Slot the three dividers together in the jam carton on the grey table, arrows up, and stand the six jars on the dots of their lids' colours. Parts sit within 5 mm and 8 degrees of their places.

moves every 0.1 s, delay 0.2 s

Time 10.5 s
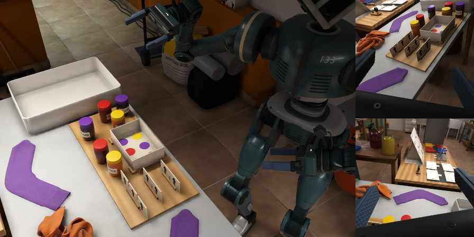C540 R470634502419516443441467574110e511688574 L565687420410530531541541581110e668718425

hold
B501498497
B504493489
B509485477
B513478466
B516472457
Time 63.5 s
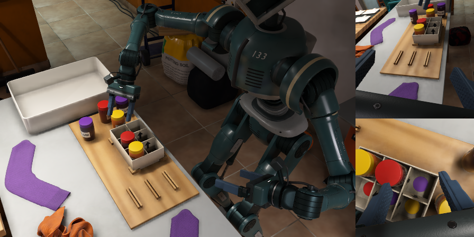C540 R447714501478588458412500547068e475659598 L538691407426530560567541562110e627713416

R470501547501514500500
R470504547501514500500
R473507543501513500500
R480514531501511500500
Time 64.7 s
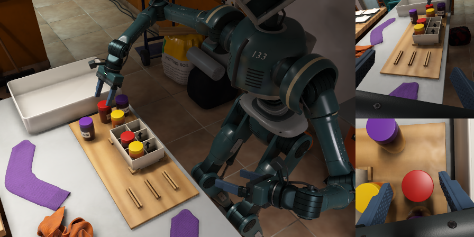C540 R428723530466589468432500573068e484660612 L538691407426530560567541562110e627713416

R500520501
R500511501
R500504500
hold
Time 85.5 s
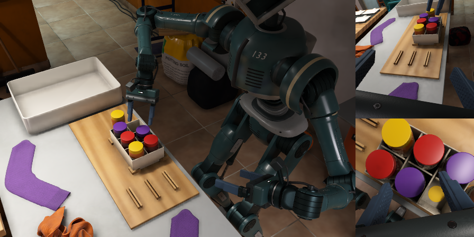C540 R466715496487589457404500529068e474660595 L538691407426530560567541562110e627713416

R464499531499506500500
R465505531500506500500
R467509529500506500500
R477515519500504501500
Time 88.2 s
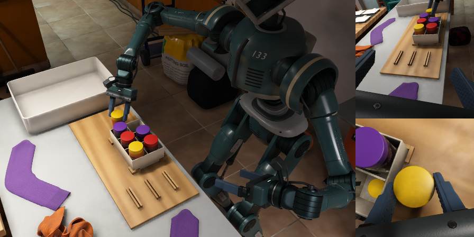C540 R444731515481589458409500542053e481663606 L538691407426530560567541562110e627713416

R502460498500496500500
R505453497499494500500
R511451494500493500500
R519457490500492500500
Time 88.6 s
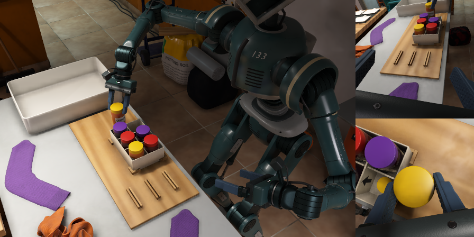C540 R445716515483589458407500537053e481659608 L538691407426530560567541562110e627713416

R529472483500492499500
R536487479500493499500
R533501481500494500500
R523508486500495500500
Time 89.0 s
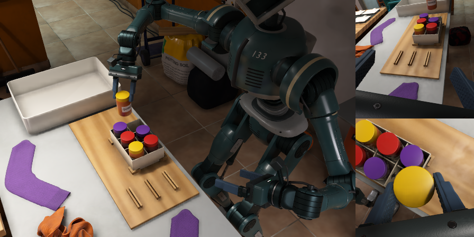C540 R457704508489590457403501526053e479657605 L538691407426530560567541562110e627713416

R511507493
R504503498
hold
hold
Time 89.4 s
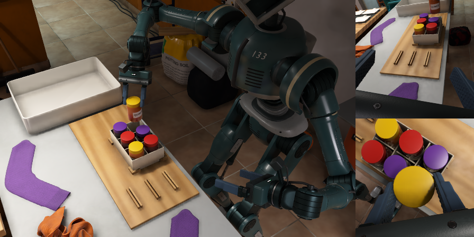C540 R463706504491590457402501522053e478658603 L538691407426530560567541562110e627713416

R499510501e500499500
R500521501
R500524500
R500524500
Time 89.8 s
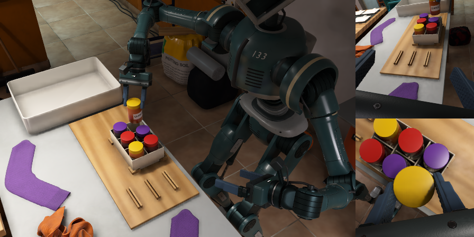C540 R463711505491590456402501522053e478658603 L538691407426530560567541562110e627713416

R500524500
R500526500
R500526500
R500523500
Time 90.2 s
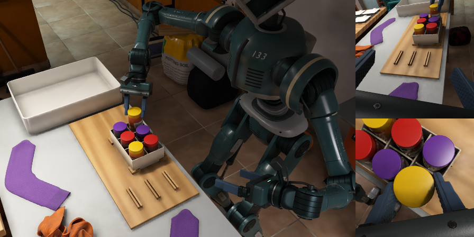C540 R463722505491590456402501522053e478662603 L538691407426530560567541562110e627713416

R500517501
R500511501
hold
hold
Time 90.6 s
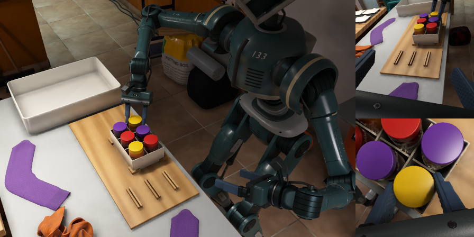C540 R463730505491590456402501522053e478664602 L538691407426530560567541562110e627713416

R500501500
hold
R500501500500500500511
hold
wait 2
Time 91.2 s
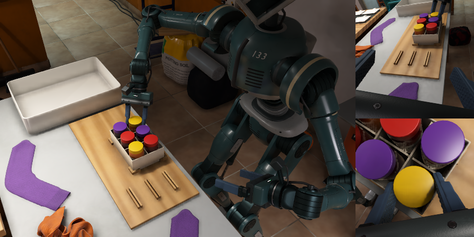C540 R463730505491589456402501522060e478664602 L538691407426530560567541562110e627713416

hold
hold
R500488500
R501475500500500500516
R502464504
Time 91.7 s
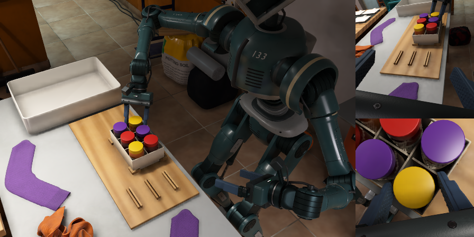C540 R463728505491589456402501522064e478664602 L538691407426530560567541562110e627713416

R504459510e507485513
R509462521e514484522
R514470531
R517477538
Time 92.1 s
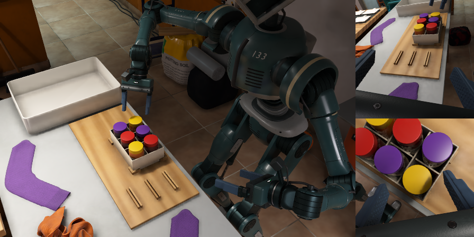C540 R465712509491589456402500522080e481658608 L538691407426530560567541562110e627713416

R516482539
R514487532
R510491523
R505496512
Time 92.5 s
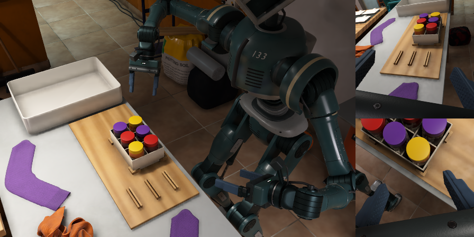C540 R472704525490589456402500522080e495656622 L538691407426530560567541562110e627713416

L500500500
hold
hold
R500500500
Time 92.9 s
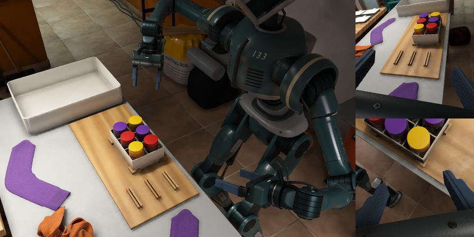C540 R473703528491589456402500522080e498656624 L538691407426530560567541562110e627713416

hold
hold
hold
hold
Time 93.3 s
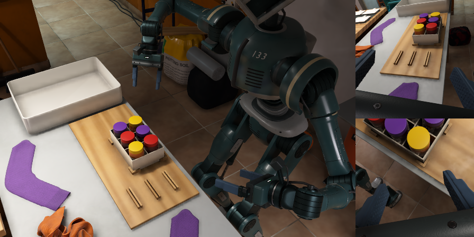C540 R473703528491589456402501522080e498656624 L538691407426530560567541562110e627713416

hold
hold
hold
hold
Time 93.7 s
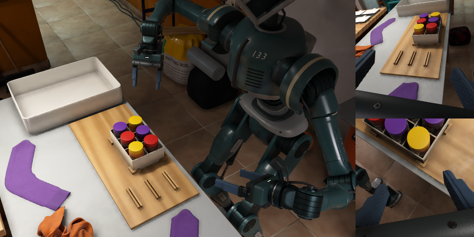C540 R473703528491589456402501522080e498656624 L538691407426530560567541562110e627713416

done
